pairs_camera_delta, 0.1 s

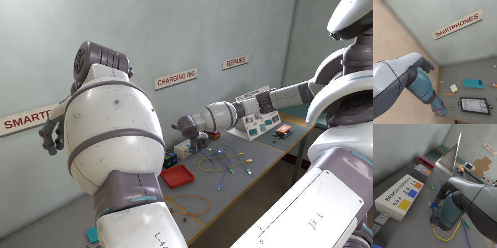R 72 160 1429, 2 88 48, 69 -36 63, 3, tips 24 41 133, 27 73 135, 9 56 79. L -269 66 632, 0 90 44, 95 13 -27, 119, tips 22 14 152, 30 -130 154, 6 -130 154. Base. Camera 825, 0 -90 -44

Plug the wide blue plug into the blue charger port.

R: position x=-8 y=+6 z=+15 rotation rx=-0.6 ry=+4.7 rz=+2.0 grip=-3 thumb thumb_x=+2 thumb_y=+10 thumb_z=-4 index index_x=+1 index_y=-9 index_z=-5 middle middle_x=+0 middle_y=+0 middle_z=+0 | L: position x=+0 y=+0 z=+0 | base forward=+0 left=+0 turn_left=+0.0
